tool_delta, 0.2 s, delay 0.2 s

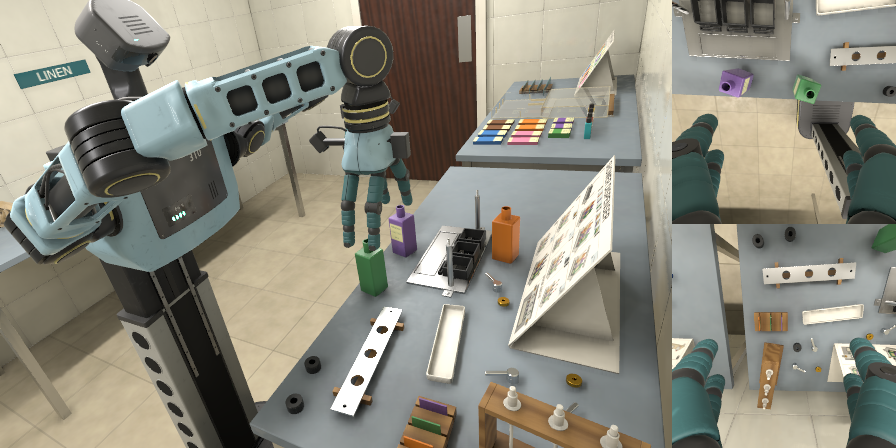R 17 283 551, 0 100 0, 47 0 88, 112, tips 19 -66 131, 19 66 131, -19 66 131, -19 -66 131. L 19 334 973, 0 100 0, -47 0 -88, 112, tips 19 66 131, 19 -66 131, -19 -66 131, -19 66 131. Base. Camera 686, -8 46 89, 99 17 0

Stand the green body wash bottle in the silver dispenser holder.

R500500500 L500506516500500503481t500488500i500512500m500512500r500488500
